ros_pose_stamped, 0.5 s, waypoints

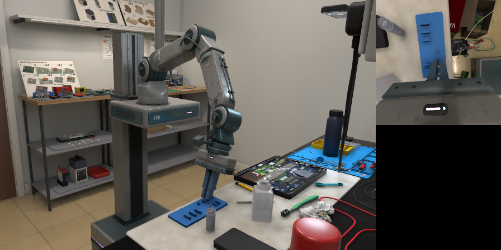R 656 -271 29, 2 -34 -94, -100 -1 -2, 5. Base. Camera 1150 -848 409, -69 69 -23, 70 71 2
pose: {position: {x: 0.6560, y: -0.2709, z: 0.0294}, orientation: {x: 0.697, y: -0.696, z: 0.129, w: 0.115}}
gripper: {position: 0.0049}
base: {forward: 0.0000, left: 0.0000, turn_left: 0.000}

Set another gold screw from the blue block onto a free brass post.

pose: {position: {x: 0.6560, y: -0.2709, z: 0.0335}, orientation: {x: 0.697, y: -0.696, z: 0.129, w: 0.115}}
gripper: {position: 0.0069}
base: {forward: 0.0000, left: 0.0000, turn_left: 0.001}
